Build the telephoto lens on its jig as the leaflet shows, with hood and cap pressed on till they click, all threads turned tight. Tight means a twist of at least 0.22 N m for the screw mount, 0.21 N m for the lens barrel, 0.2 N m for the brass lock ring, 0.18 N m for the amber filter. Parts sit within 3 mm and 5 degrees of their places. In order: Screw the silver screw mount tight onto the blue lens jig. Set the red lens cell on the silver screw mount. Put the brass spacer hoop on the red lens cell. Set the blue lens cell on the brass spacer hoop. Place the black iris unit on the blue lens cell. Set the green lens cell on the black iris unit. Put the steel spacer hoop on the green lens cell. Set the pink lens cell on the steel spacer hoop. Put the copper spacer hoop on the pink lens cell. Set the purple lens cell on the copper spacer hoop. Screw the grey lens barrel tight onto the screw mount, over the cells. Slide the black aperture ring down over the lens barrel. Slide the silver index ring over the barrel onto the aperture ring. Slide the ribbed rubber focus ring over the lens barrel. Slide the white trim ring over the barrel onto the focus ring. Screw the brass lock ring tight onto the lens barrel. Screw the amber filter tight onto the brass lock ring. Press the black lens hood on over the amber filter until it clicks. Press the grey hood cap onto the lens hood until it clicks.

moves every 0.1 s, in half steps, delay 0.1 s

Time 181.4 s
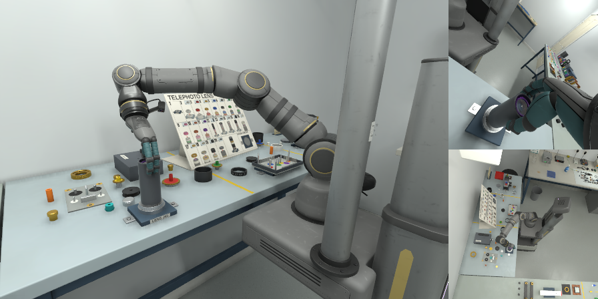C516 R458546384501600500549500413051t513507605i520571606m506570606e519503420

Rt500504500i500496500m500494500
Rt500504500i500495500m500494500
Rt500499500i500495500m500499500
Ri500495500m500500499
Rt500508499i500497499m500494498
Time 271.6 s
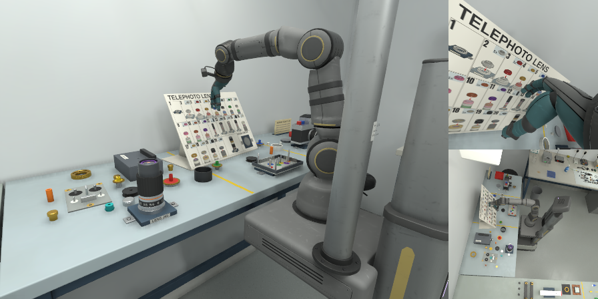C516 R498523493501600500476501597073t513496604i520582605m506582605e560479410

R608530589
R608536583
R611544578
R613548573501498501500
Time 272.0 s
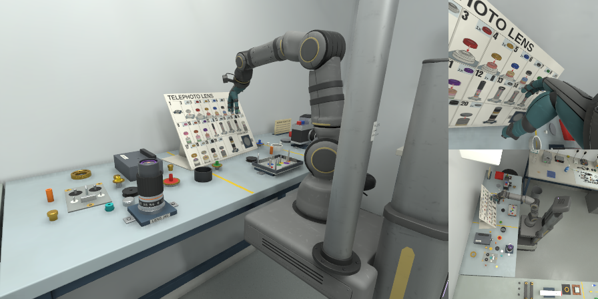C516 R516529507500600500476500597073t513496604i520582605m506582605e561479413

R614554569500496500500
R612556566
R612560563501494499500
R612562561501494499500
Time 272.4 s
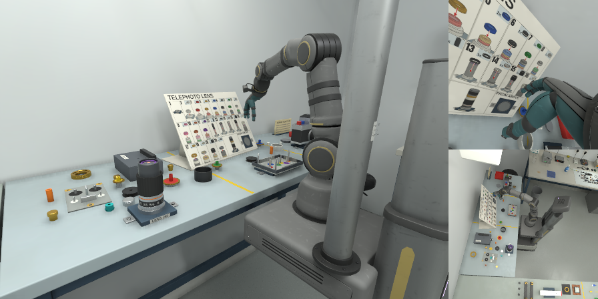C516 R533537517500600499474501597073t513496604i520582605m506582605e561479416

R612564558501492499500e492518553
R611568556500492500500
R609570555501492501500
R609572552501492501500
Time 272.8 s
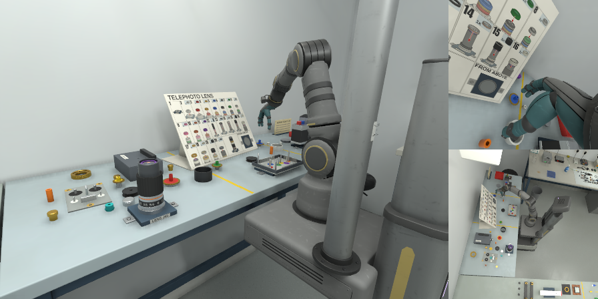C516 R553549527500600499470501595073t513496604i520582605m506582605e560483428

R601572546
R589568538501494499500
R564554529
R538532515
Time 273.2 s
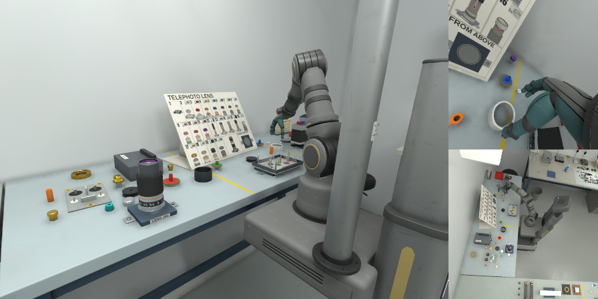C516 R567560534500600500467500594073t513496604i520582605m506582605e563487436

R514514506
hold
hold
hold
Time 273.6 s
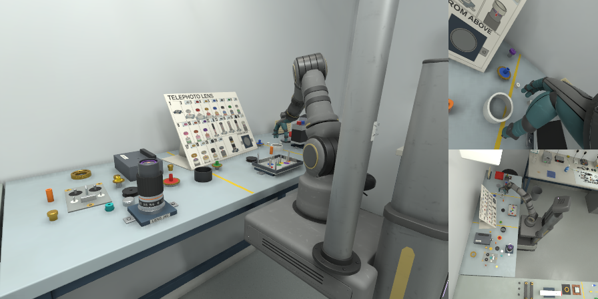C516 R571562535500600500466500594073t513496604i520582605m506582605e564489440

hold
hold
R499498499
hold
hold
R499500499
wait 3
R483514491i500499500
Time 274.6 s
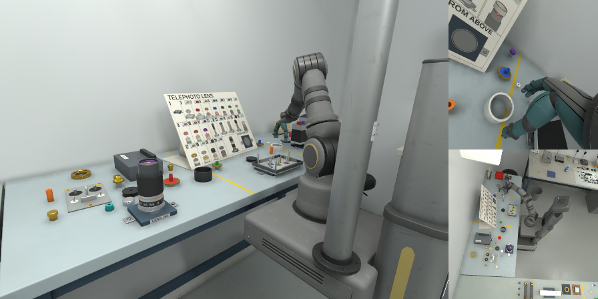C516 R570562535500600500466500594073t513496604i520582605m506582605e564489439

R468530483
R468544483
R481548491
R494540497499500501500
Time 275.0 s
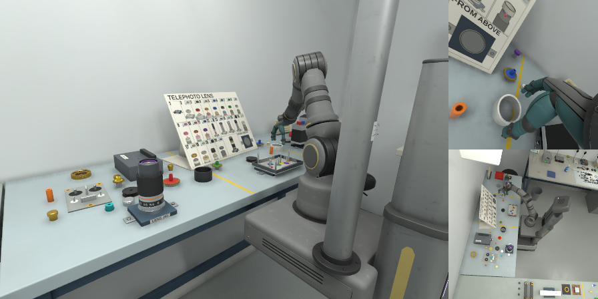C516 R566567532500600500466500594073t513496604i520581605m506582605e563489439

R500528500
R500514500
hold
hold
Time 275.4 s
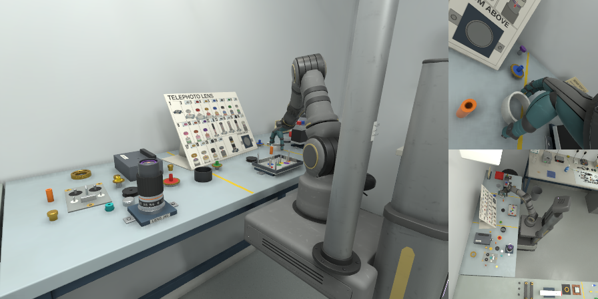C516 R566572532500600500466500594073t513496604i520581605m506582605e564490440

hold
Rt500505500i500496500m500497500
Rt500507500i500494500m500495500
Ri500494500m500495500
Rt499506500i500494500m500495500
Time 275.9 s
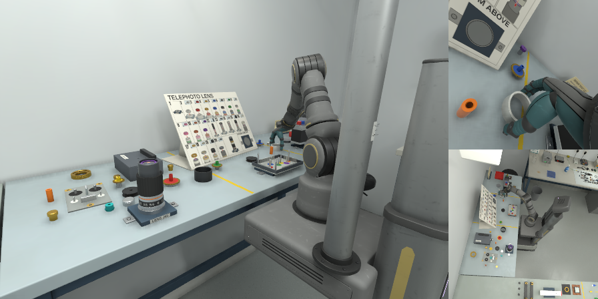C516 R566572532500600500466500594064t513501604i520577605m506579605e564490440

Rt499506500i500494500m500495500
Rt500506500i500494500m500495500
Rt500506500i500494500m500495500
Rt500501500i500499500m500495500
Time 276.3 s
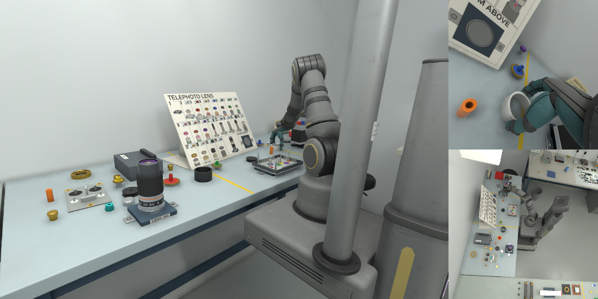C516 R566572532500600500466500594053t513506604i521571605m506572605e564490440

Rm500495500
Rt500504500i499498500m500499500
Rt501510500i499495500m500499500
Rt501514499i499494500m500497499
R500496500m500496499
R497476500i500493500m500495499
R492454497
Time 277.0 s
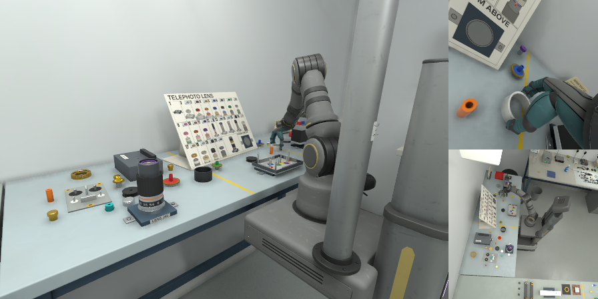C516 R566572532500600500466500594051t513508604i520571605m506571605e564490440

R467434487
R440424476
R415418466500502500500
R403416459
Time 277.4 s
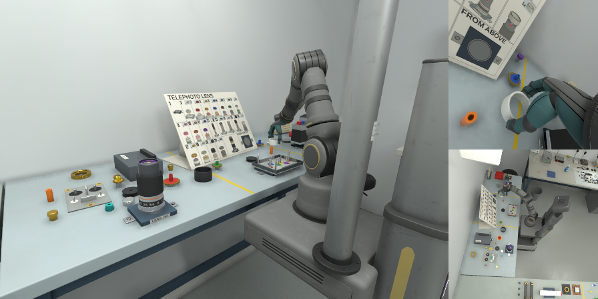C516 R562563530500600500466500594051t513508604i521571605m506571605e562487435

R396418454
R393418451500504500500
R392420450
R392422447500504500500
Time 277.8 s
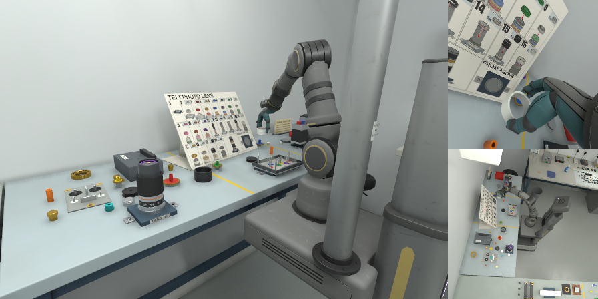C516 R545549523500600500467500594051t513508604i521571605m506571605e560482424

R391426445
R390430441499504501500
R390434438499504501500
R390438432
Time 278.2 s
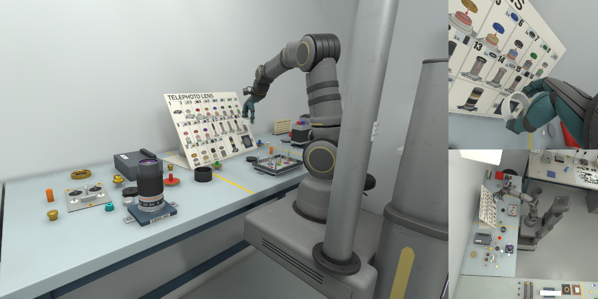C516 R524535513500600500469500595051t513508604i521571605m506571605e561479414

R392444428500504500500
R391450421
R392460417500504500500
R392468411
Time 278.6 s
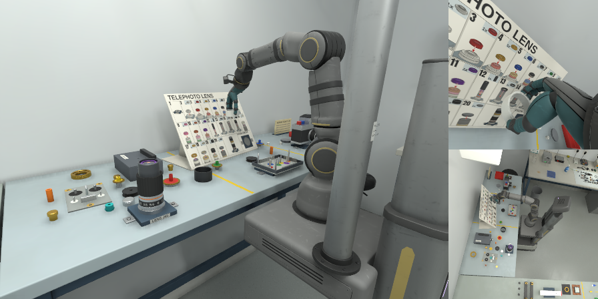C516 R506526500500600500471500596051t513508604i521571605m506571605e561479411

R397478404
R402486398
R407494392499498501500
R413502387499496501500
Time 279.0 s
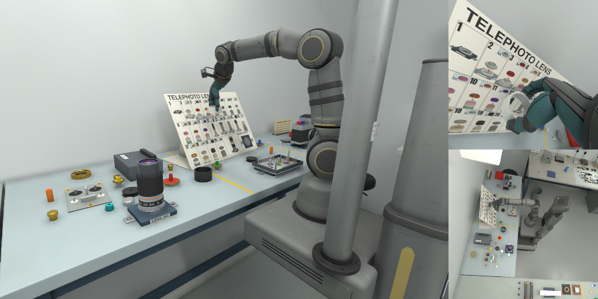C516 R491523486500600500472500596051t513508604i521571605m506571605e559479409

R421508383500494500500
R428514379500492500500
R435518375500488500500
R441520373500486500500
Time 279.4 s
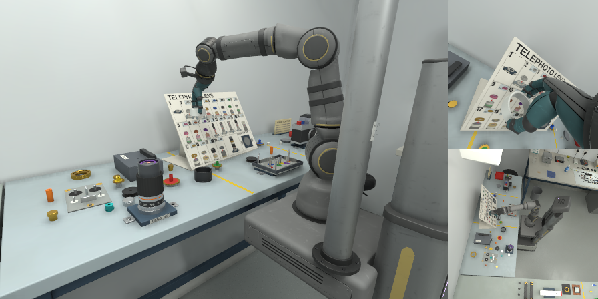C516 R477523467500600500469500595051t513508604i521571605m506571605e558479407

R450520370497482500500
R455520368497480500500
R461520365499478501500
R465518364500474500500
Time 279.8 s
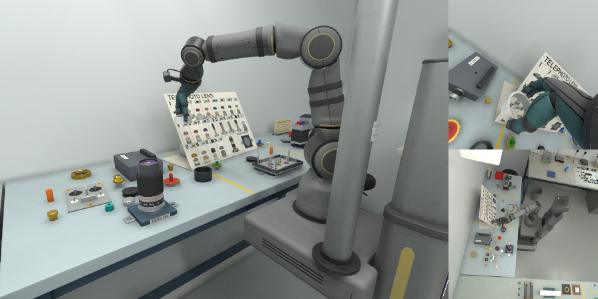C516 R467527442500600500459500591051t513508604i521571605m506571605e557479404

R471516361500472500500
R475514363500470500500
R480514362499470499500
R483514362497468500500
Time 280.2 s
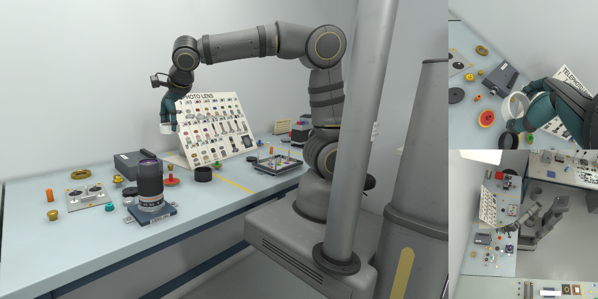C516 R462530422500600501447500585051t513508604i521571605m506571605e557479402

R485512362497468500500
R490512364499466501500
R492510375500468500500
R495508394500472500500
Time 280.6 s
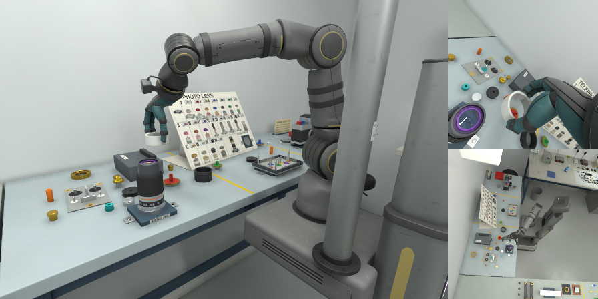C516 R459533396500600500430500572051t513508604i521571605m506571605e555479399

R498504429500482500500
hold
R499500490499496501500
Rt500512500
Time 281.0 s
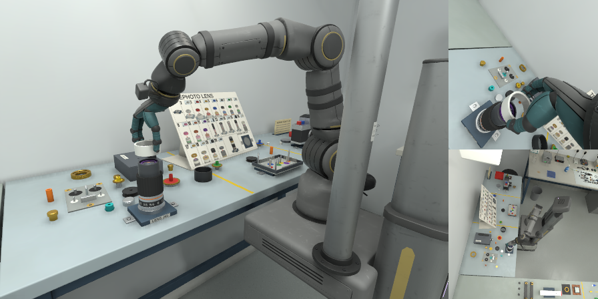C516 R459534384500600501424500564051t513508604i521571605m506571605e554480397

R500498503
R501498504
R501504504
R503516506497500503500
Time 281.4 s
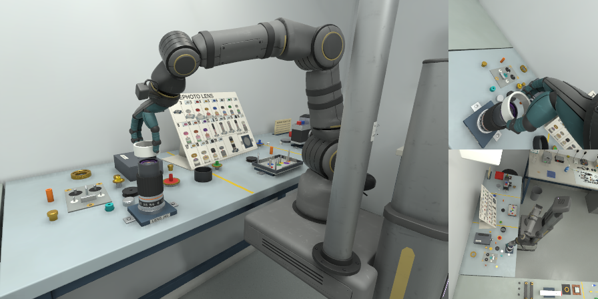C516 R458534384500600500423500564051t512508605i521571605m506571605e554480397

R503526506
R503528506
R501526504
R501524504
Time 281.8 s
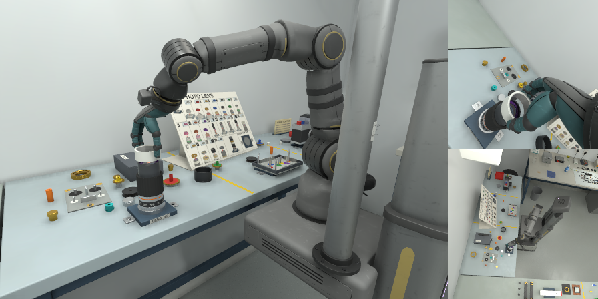C516 R459537384499600499423500564051t512508605i521571605m506571605e554479398

R500518503
hold
R501504501
hold
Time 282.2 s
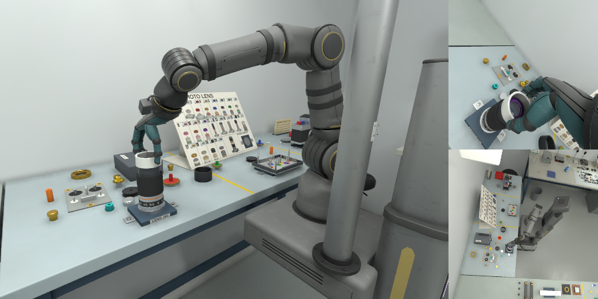C516 R458541384499600499423500564051t512508605i521571605m506571605e554480398

hold
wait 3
R503498506
hold
hold
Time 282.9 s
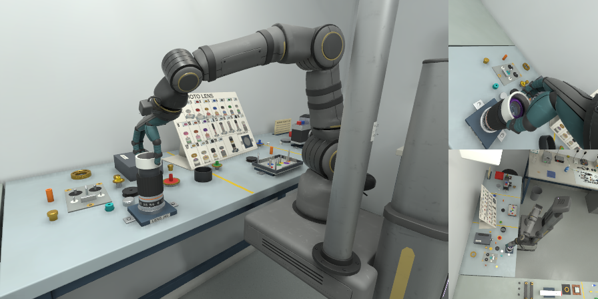C516 R459541384499600499423500564051t512508605i521571605m506571605e554480398

hold
R503508503
R503518503
R503526503
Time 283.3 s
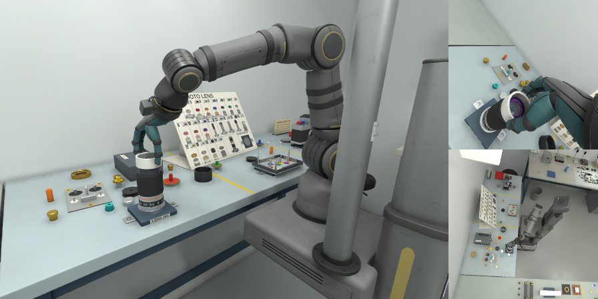C516 R459541385499600499423500564051t513508605i521571605m506571605e554479398

R500526503
R501522501
R503516503
hold
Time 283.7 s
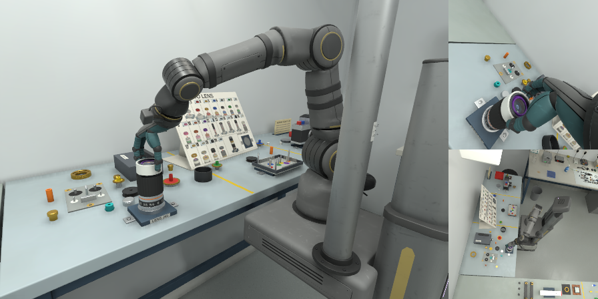C516 R459545385499600499423500564051t513508605i521571605m506571605e553480397

hold
hold
Rt500509499i499494500m500496500
Rt500503500i500498500m500499500
